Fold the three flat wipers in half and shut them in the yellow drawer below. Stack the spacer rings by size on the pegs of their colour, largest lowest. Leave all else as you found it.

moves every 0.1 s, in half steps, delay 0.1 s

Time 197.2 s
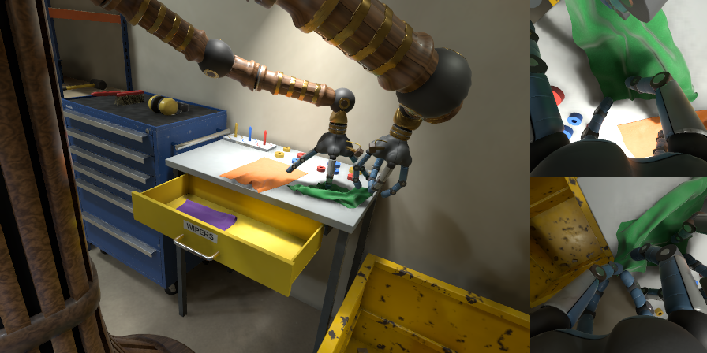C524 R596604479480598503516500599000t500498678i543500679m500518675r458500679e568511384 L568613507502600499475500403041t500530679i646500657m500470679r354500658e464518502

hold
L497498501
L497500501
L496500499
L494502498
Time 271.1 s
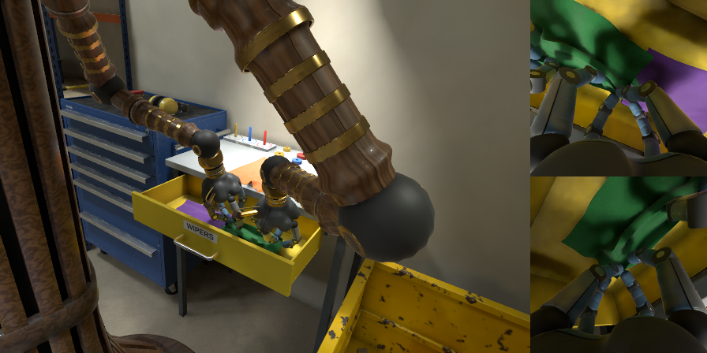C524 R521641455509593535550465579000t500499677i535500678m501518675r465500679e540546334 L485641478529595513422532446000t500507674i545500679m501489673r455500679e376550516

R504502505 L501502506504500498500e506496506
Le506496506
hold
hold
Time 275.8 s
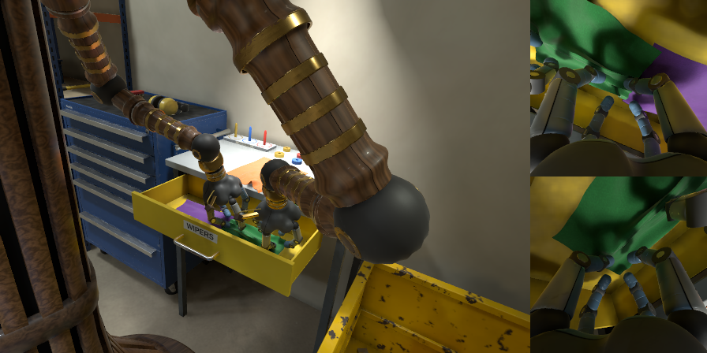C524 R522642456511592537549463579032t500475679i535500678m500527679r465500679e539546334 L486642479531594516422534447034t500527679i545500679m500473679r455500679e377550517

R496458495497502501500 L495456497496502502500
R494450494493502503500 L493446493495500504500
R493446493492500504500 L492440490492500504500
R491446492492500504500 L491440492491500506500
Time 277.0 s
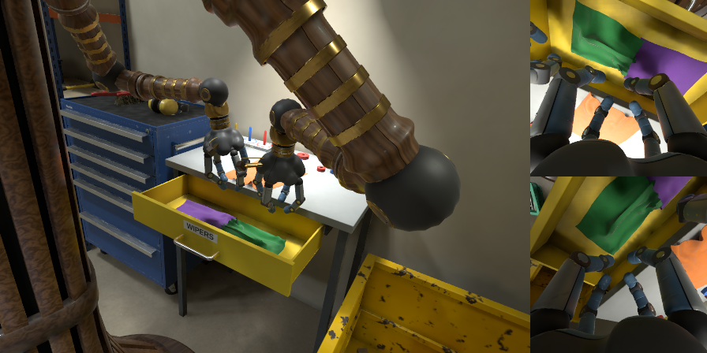C524 R519610456501598521553481583032t500475679i535500678m500527679r465500679e549539341 L483607481520598498419515443034t500527679i545500679m500473679r455500679e375540526

R500462529492502504500 L498474544497502505500
R504474538493504503500 L498484554499502504500
R505484547494504501500 L499490559499502504500
R508488550496506499500 L499490559501502506500
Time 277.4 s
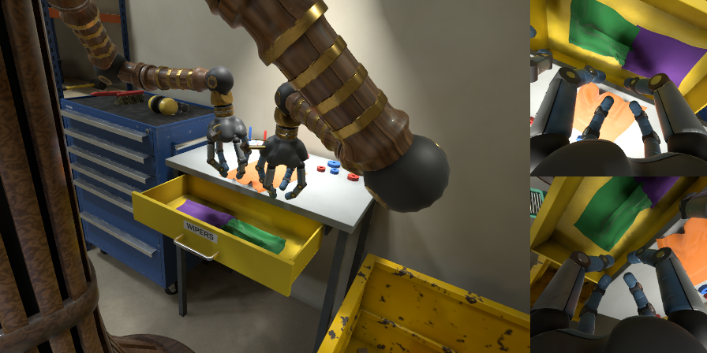C524 R520602463499599515555488583032t500475679i535500678m500527679r465500679e552538352 L482602491517599496418511444034t500527679i545500679m500473679r455500679e374535531

R511490553496506499500e508494565 L500490558501502506500
R512492551496506499500e508490565 L500490558499502504500
R512492551496506499500 L500490558499504504500
R509490552496506499500 L499490559502504504500
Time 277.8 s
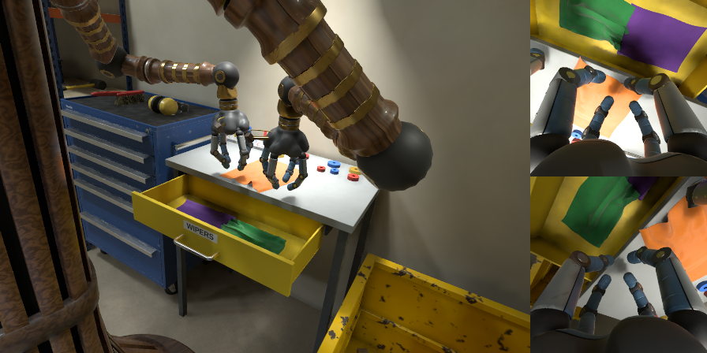C524 R522601475499599511559492581032t500475679i535500678m500527679r465500679e553537366 L483600504512599495416508446034t500527679i545500679m500473679r455500679e374530535

R509490552498504499500 L498490558502502504500
R512490551498504499500 L499490557499502504500
R512490551496506499500 L500490558499502504500e508472520
R510490550496506499500 L500490558502502504500
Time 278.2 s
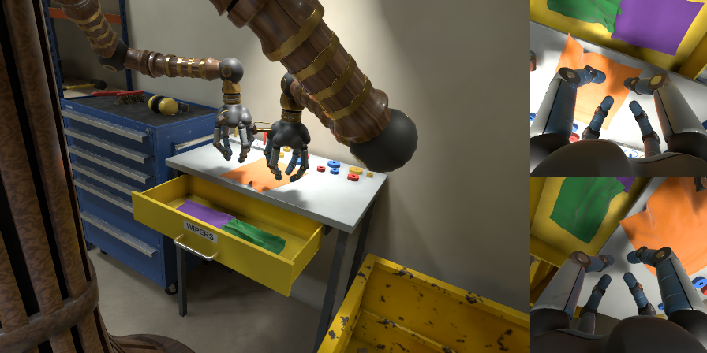C524 R525599487499600507562495579032t500475679i535500678m500527679r465500679e553535379 L483598518509599495415505448034t500527679i545500679m500473679r455500679e373525539

R509490552497506501500e498478561 L500488558502502504500
R509490552497506501500e498474561 L500488558501504506500
R512490551497506498500 L499490557
R511490548496506499500 L501490553501502503500
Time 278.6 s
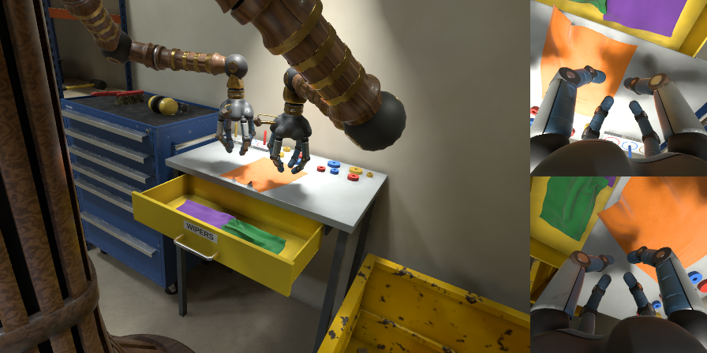C524 R527597499499600503565498576032t500475679i535500678m500527679r465500679e553530393 L483596531505600495414502450034t500527679i545500679m500473679r455500679e375519543

R510490540 L500490543501502503500
R506494528500502500500 L501492532501502503500
R502496511 L500494514
L500496500502500501500
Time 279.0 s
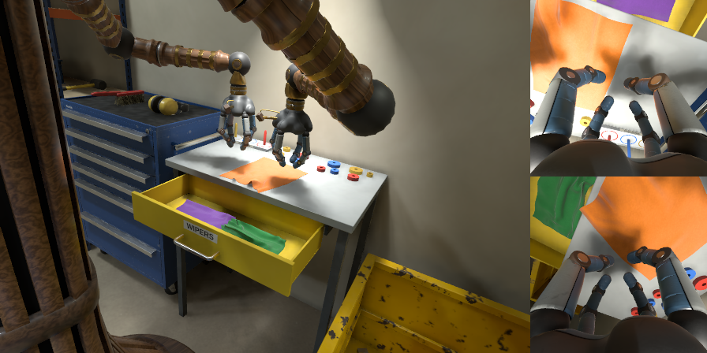C524 R529596507499600500567500574032t500475679i535500678m500527679r465500679e551527404 L483594540503600495413500451034t500527679i545500679m500473679r455500679e376515545

hold
hold
hold
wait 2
R501500496 L501500496
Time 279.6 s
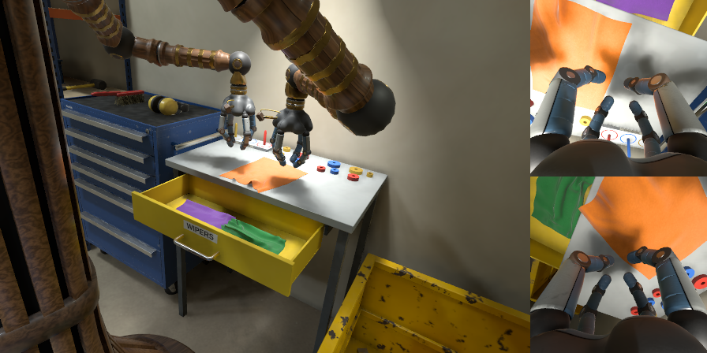C524 R529596507499600501567500574032t500475679i535500678m500527679r465500679e551527404 L483594540503600495413500451034t500527679i545500679m500473679r455500679e377515545

hold
R501498496
hold
hold
R498502499t500494500i584500497m500503500r417500497
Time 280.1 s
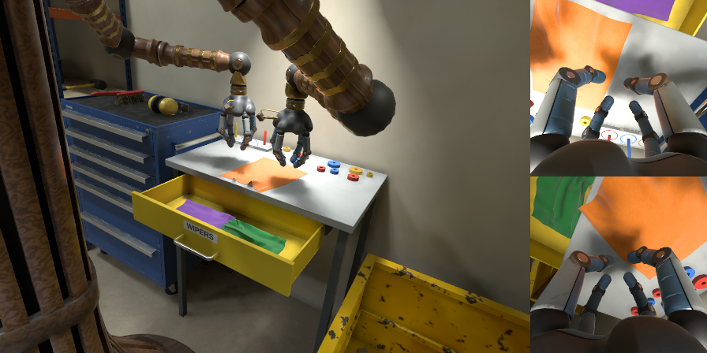C524 R529596507499600501567500574032t500475679i535500678m500527679r465500679e551527403 L483595540503600495413500451034t500527679i545500679m500473679r455500679e377515545

R498508499i611500479r389500479
R499512502500502500500
R499514502t500499500
R498516503i513500490
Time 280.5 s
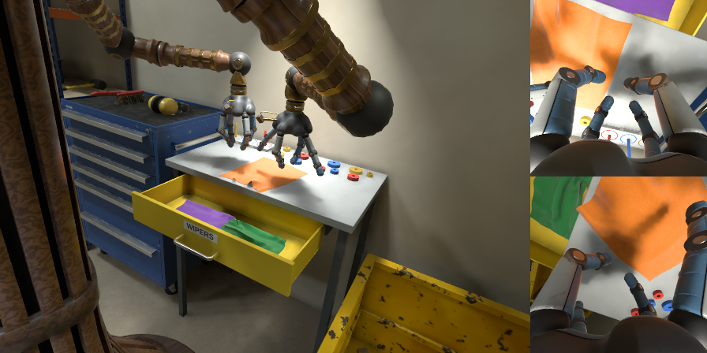C524 R529598508499600501568500573041t500470679i639500663m500530679r360500663e550527404 L483595540503600495413500451034t500527679i545500679m500473679r455500679e377515545

R498518503500502500500
R499518502
R499516502
R500516500e498500506
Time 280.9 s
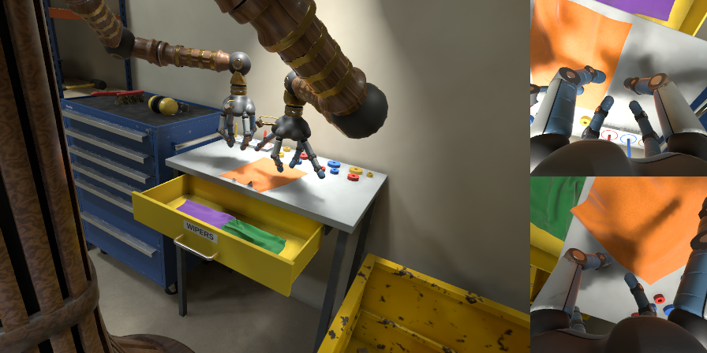C524 R528602509499600501569500573041t500470679i646500657m500530679r355500658e548529405 L483595540503600495413500451034t500527679i545500679m500473679r455500679e377515545

R500518500e498500506
R500518500e494502506
R498518499
R498516499 L499498497
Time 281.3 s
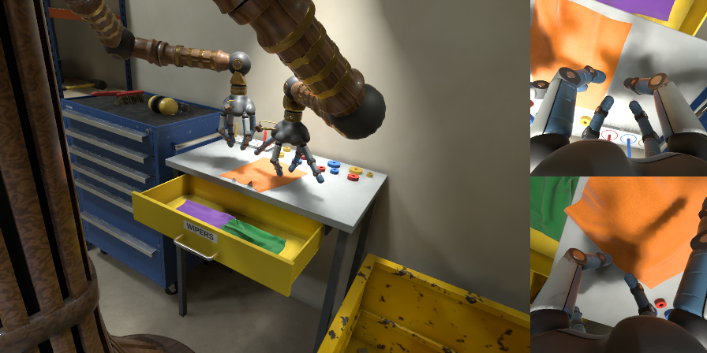C524 R528607510499600501569500573041t500470679i646500657m500530679r355500658e548529406 L483594540503600495413500451034t500527679i545500679m500473679r455500679e377515545

R498518499
R498518499502500501500
R499518497
R499514497
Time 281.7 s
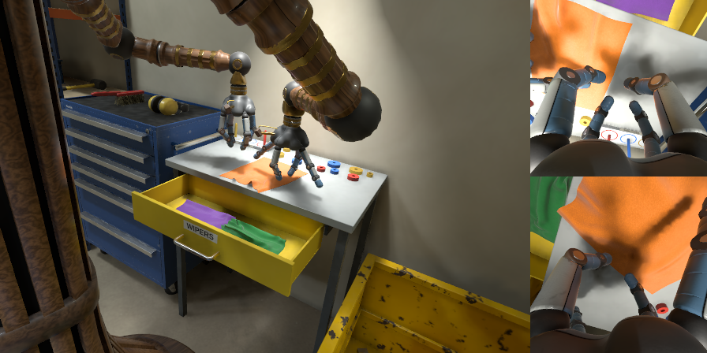C524 R528611510499600501569500573041t500470679i646500657m500530679r355500658e546531406 L483595540503600495413500451034t500527679i545500679m500473679r455500679e377515545

R499508497
R499502497
hold
hold
hold
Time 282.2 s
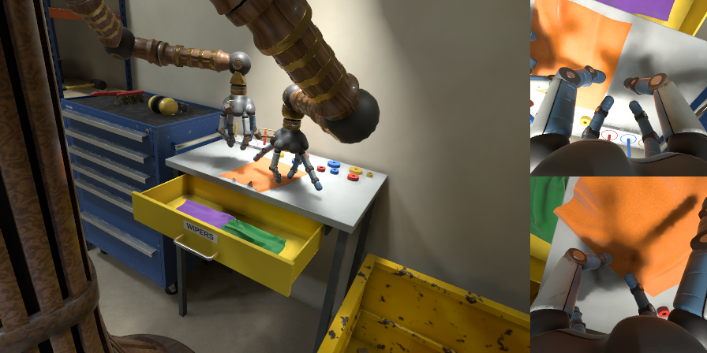C524 R528613510499600501569500573041t500470679i646500657m500530679r355500658e545532406 L483594540503600495413500451034t500527679i545500679m500473679r455500679e377515545

hold
R501500498
R501502498
R499504497
hold
R499502497
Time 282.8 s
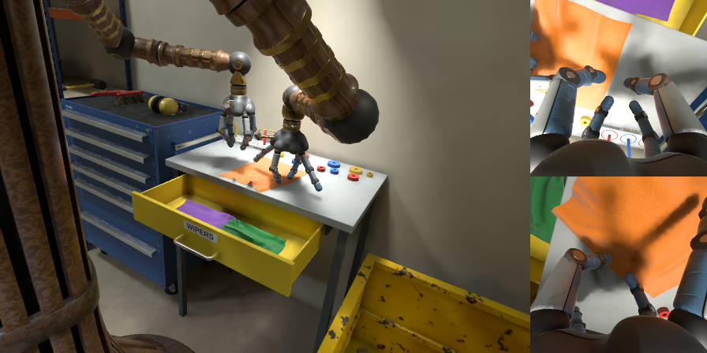C524 R528614510498600501569500573041t500470679i646500657m500530679r355500658e545532406 L483595540503600495413500451034t500527679i545500679m500473679r455500679e377515545

R499504497
R499504497
R501502496
R501504496
hold
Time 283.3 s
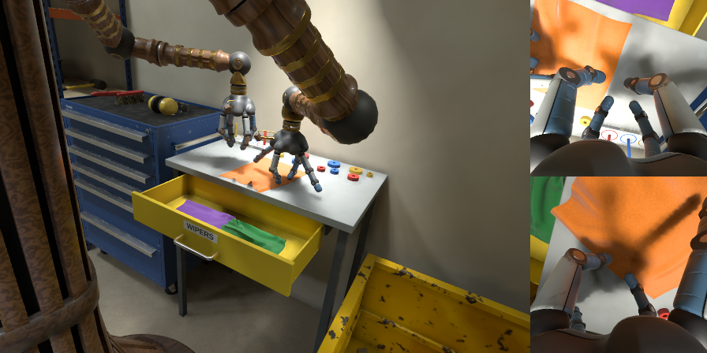C524 R528614510498600501569500573041t500470679i646500657m500530679r355500658e545532406 L483594540503600495413500451034t500527679i545500679m500473679r455500679e377515545

hold
R501502498t500499500
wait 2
R501502496
Rt500504500m500495500
hold
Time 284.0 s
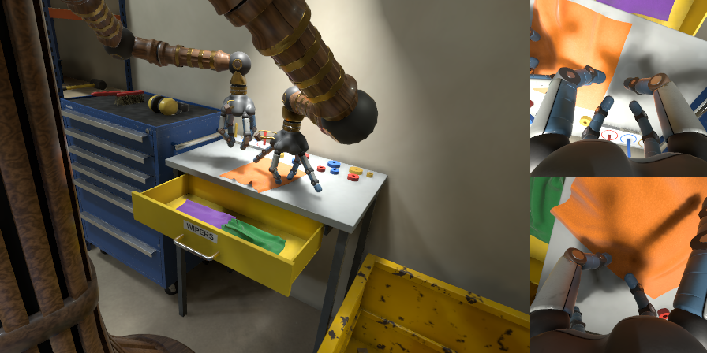C524 R528614510498600501569500573041t500470679i646500657m500530679r355500658e545532406 L483595540503600495413500451034t500527679i545500679m500473679r455500679e377515545

Rt500505500
R499504497t500505500m500499500
Rt500505500
Rt500505498i499500501m500492497
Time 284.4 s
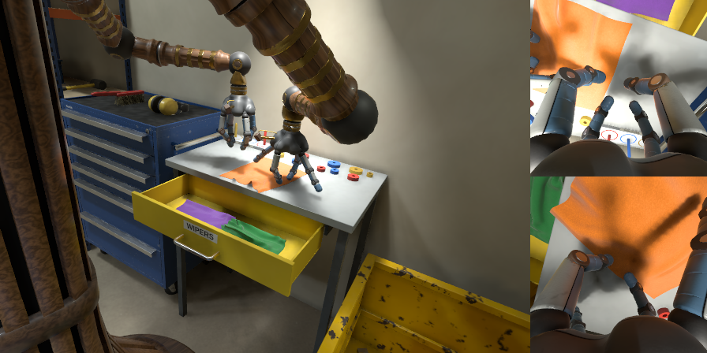C524 R528614510499600501569500573035t500474679i646500657m500528680r355500658e545532406 L483594540503600495413500451034t500527679i545500679m500473679r455500679e377515545

Rt500514492i494500505m500477488r503500502
R501502498t500522487i493500506m500466480r507500505
R501500496t500520488i492500506m500471481r509500507
Rt500511494i492500506m500485490r507500505
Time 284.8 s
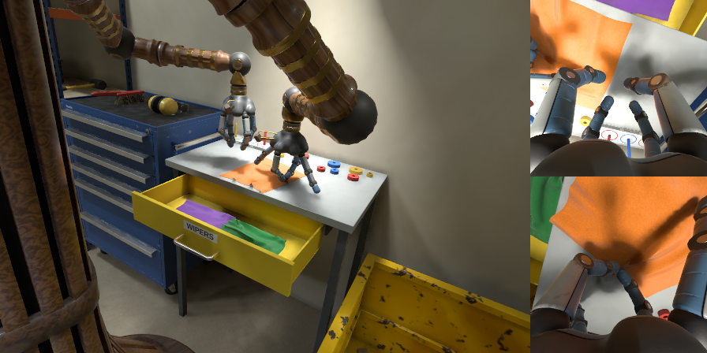C524 R528615510498600501569500573000t500489672i641500662m501507669r363500665e545532406 L483595540503600495413500451034t500527679i545500679m500473679r455500679e377515545

R499502497i492500506m499485491r503500502
R499504497t500512493i492500505r501500500
R499504497t500514491i492500505m499484490r499500499
R499504497t500516491i492500505m499483490
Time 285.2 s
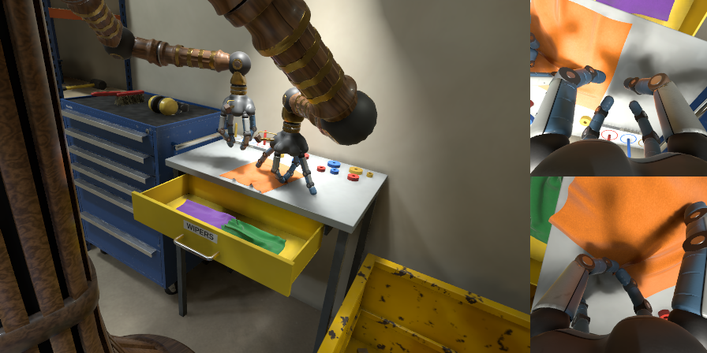C524 R528615510499600501569500573000t500487674i630500669m501505669r374500673e544533406 L483594540503600495413500451034t500527679i545500679m500473679r455500679e377515545

Rt500517490i492500505m499482489
Rt500518489i491500505r495500497
Ri492500504m499481487
hold
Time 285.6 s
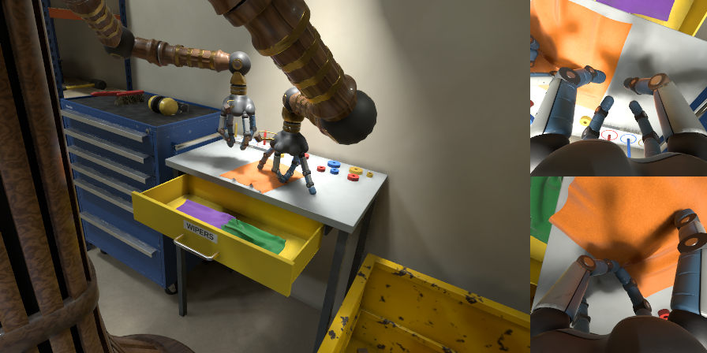C524 R528615510499600501569500573000t500489675i621500675m501505671r374500673e544532406 L483594540503600495413500451034t500527679i545500679m500473679r455500679e377515545

R498504496i496500502
hold
R501504496
R501502496
hold
Rt500518488
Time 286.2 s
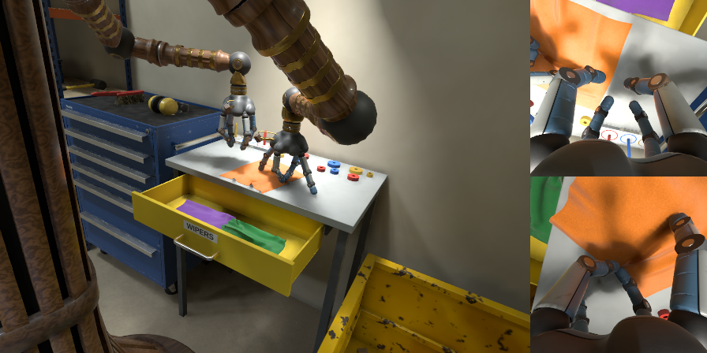C524 R528615510498600501569500573000t500489675i615500677m501505671r371500671e544533406 L483594540503600495413500451034t500527679i545500679m500473679r455500679e377515545

hold
R501504496
Rm499480485
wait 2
R501492496502498501500
R501486496
R502478497504496505500
R501472496506492506500
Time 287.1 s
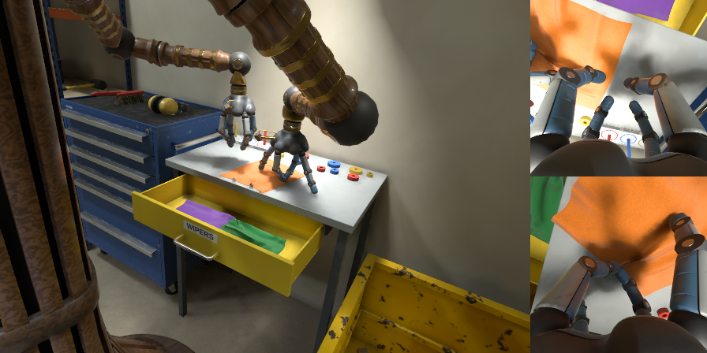C524 R528614510498600502568500573000t500492674i615500677m500503671r371500671e545533405 L483595540503600495413500451034t500527679i545500679m500473679r455500679e377515545

R501476496508492510500
R501484496510494511500t500515490
R501486496510494511500
R502488497510494511500t500516489
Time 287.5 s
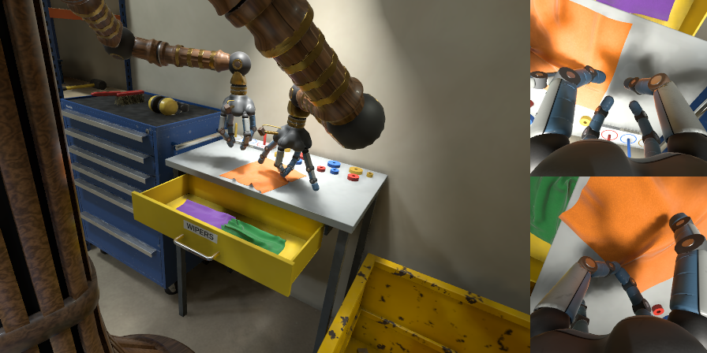C524 R528609510491599507564500577000t500491675i615500677m501503671r371500671e547533401 L483594540503600495413500451034t500527679i545500679m500473679r455500679e377515545

R501490498506496509500t500495504i530500480m499511508r483500486
R501494496504498505500t500498504m499509508
Ri524500483m500507507
R499498497t500503501i509500493m500500503r492500493
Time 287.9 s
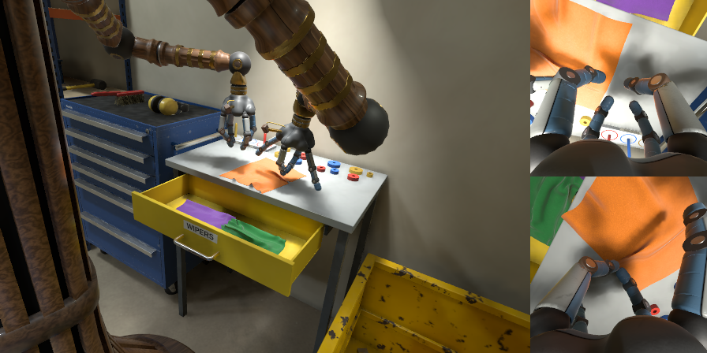C524 R528607510485598512562500579000t500489677i631500669m500506674r364500666e547535397 L483594540503600495413500451034t500527679i545500679m500473679r455500679e377515545

R499498497t500501500m500501500r497500497
Rt500492500m500508500r497500497
R498498496499502497500t500485501m500514500r495500496
R496500495496506495500t500484500m500516500r495500496
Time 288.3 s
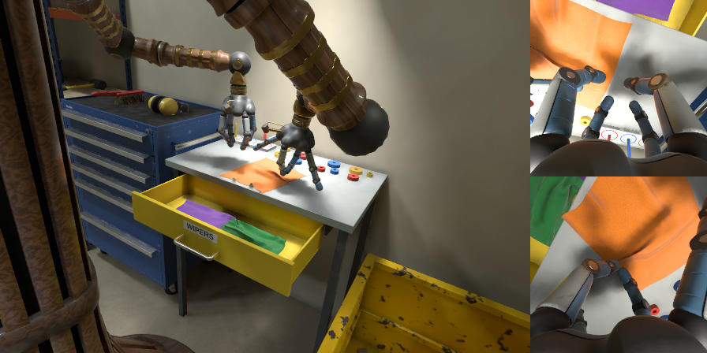C524 R528607510485598512561500579002t500489679i646500657m500511679r359500662e547535397 L483594540503600495413500451034t500527679i545500679m500473679r455500679e377515545

R496500495494506494500r495500496
R496500495494506494500r496500497
R497498493494508494500
R497498493494508494500m500501501
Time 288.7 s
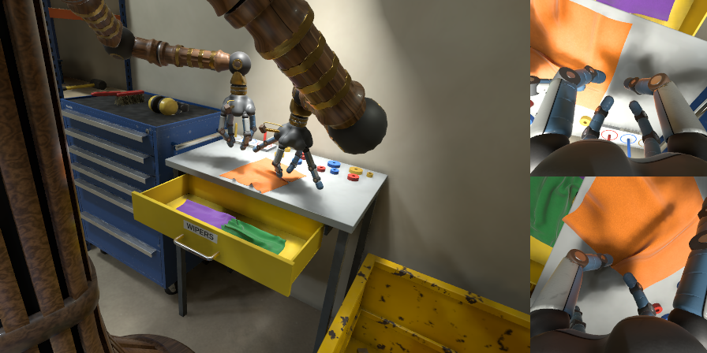C524 R528607509489599509565500576036t500472679i646500657m500527678r355500659e547534399 L483594540503600495413500451034t500527679i545500679m500473679r455500679e377515545

R496500495494506494500
R496500495493506493500
R496498495494508491500
R496502495496508492500
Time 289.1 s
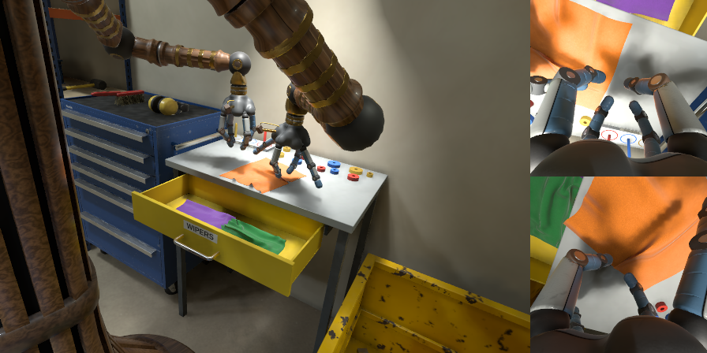C524 R527608508494600505569501572037t500472679i646500657m500529679r354500657e546534401 L483594540503600495413500451034t500527679i545500679m500473679r455500679e377515545

R496506495496506495500
R497512493497504498500
R499518494
R498518496
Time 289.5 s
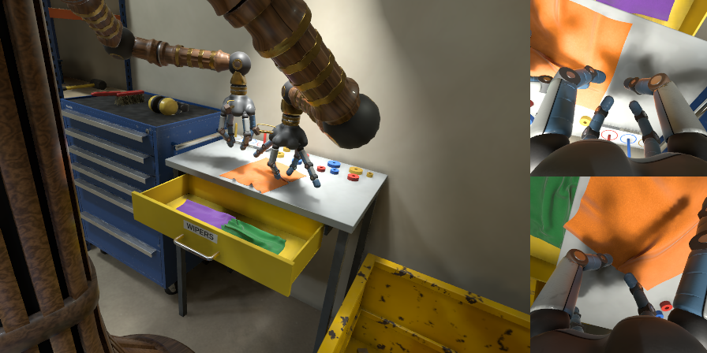C524 R527609508499600502572500569037t500472679i646500657m500529679r354500657e545534403 L483594540503600495413500451034t500527679i545500679m500473679r455500679e377515545

R499514497
R501508496
hold
hold
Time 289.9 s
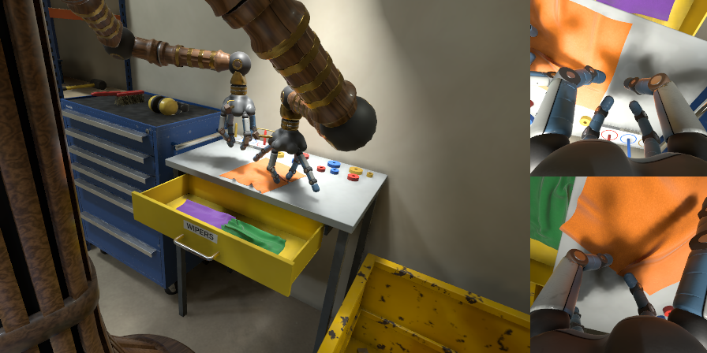C524 R526613507499600501573500569037t500472679i646500657m500529679r354500657e544535403 L483594540503600495413500451034t500527679i545500679m500473679r455500679e377515545

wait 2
R501500498
R501502498
R499502497
hold
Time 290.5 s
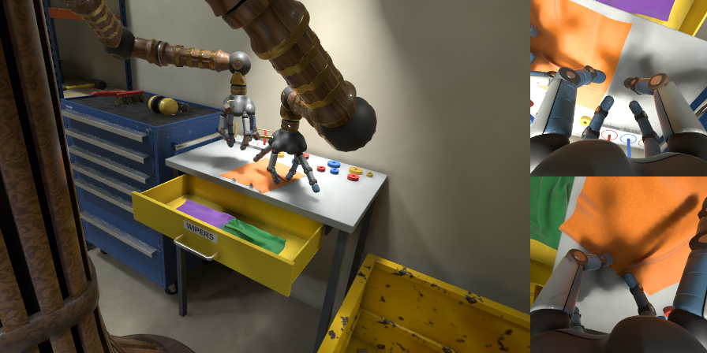C524 R527613508499600501573500569037t500472679i646500657m500529679r354500657e544535403 L483595540503600495413500451034t500527679i545500679m500473679r455500679e377515545

R499500497
R499502497
hold
R499502497
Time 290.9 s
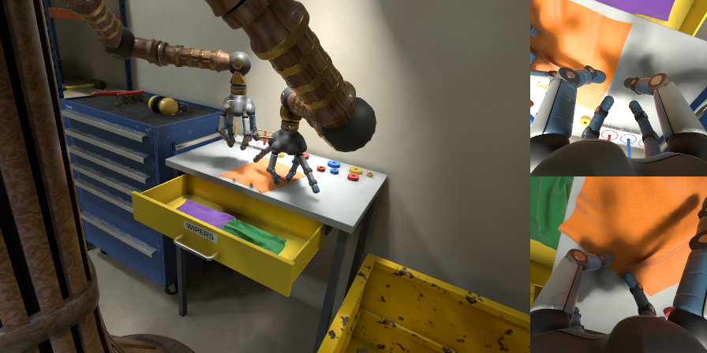C524 R527614508499600501573500569037t500472679i646500657m500529679r354500657e544535403 L483594540503600495413500451034t500527679i545500679m500473679r455500679e377515545

hold
R499500497
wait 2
Rt500504500m500496500
R499500497t500505500m500494500
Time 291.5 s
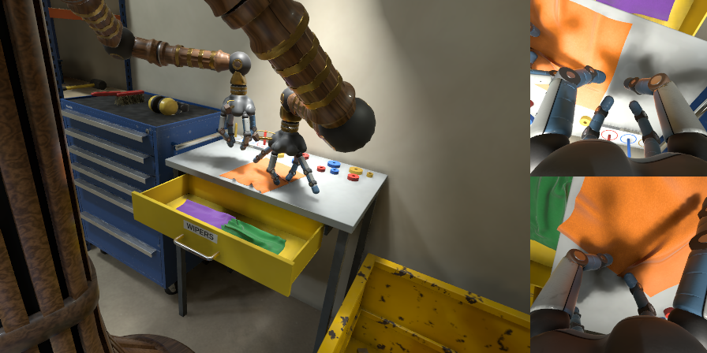C524 R527614508499600502573500569037t500472679i646500657m500528679r354500657e543535403 L483594540503600495413500451034t500527679i545500679m500473679r455500679e377515545

R499502497t500505500
Rt500505500m500496499
Rt500505500m500499499
R496502495t500505500
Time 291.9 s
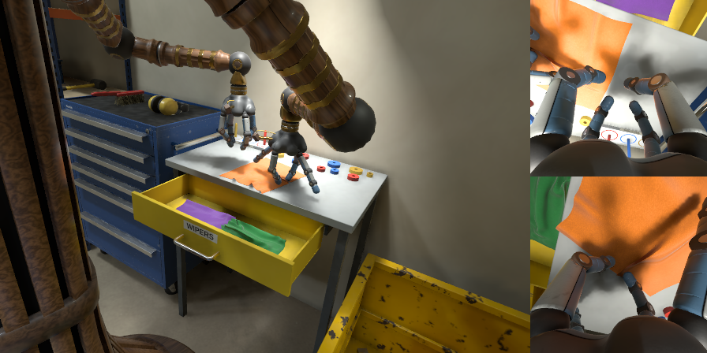C524 R527614508499600502573499569028t500479679i646500657m500526680r354500657e544535403 L483595540503600495413500451034t500527679i545500679m500473679r455500679e377515545

Rt500505500
Rt500505500
Rt500505500
Rt500505500
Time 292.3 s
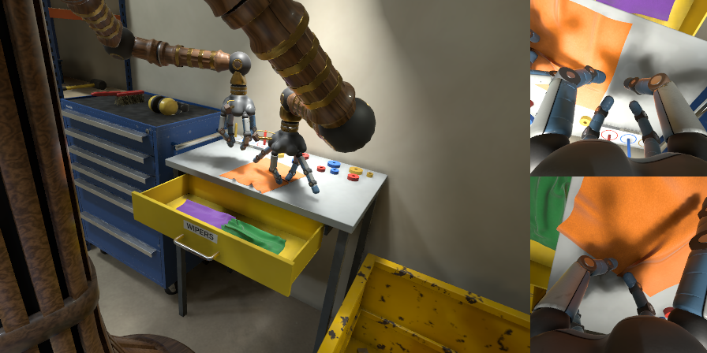C524 R527614508499600502573499569023t500485679i646500657m500527679r354500657e543536403 L483595540503600495413500451034t500527679i545500679m500473679r455500679e377515545

Rt500506500
R499504497t500506499
Rt500506499
R499502494t500506499
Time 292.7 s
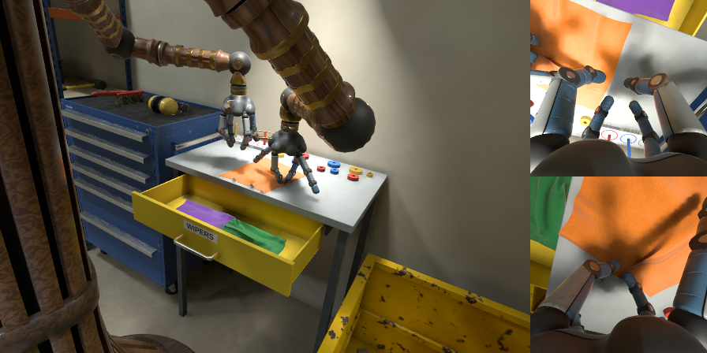C524 R527614508499600502573500569016t500491679i646500657m500527679r354500657e543536403 L483594540503600495413500451034t500527679i545500679m500473679r455500679e377515545

Rt500505501
R498502496t500506501m500497499
Rt500511493i496500504m500482492r504500504
R501504498t500519485i493500506m500470483r507500506
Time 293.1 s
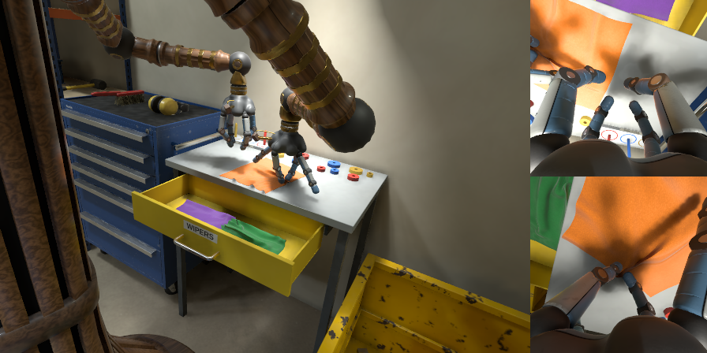C524 R526614507499600502572500569008t500497680i646500657m500525679r354500657e543536403 L483594540503600495413500451034t500527679i545500679m500473679r455500679e377515545

Rt500521482i493500506m500467479r508500506
Ri492500506r508500506
Ri492500506r508500506
R498502496i492500506r508500505
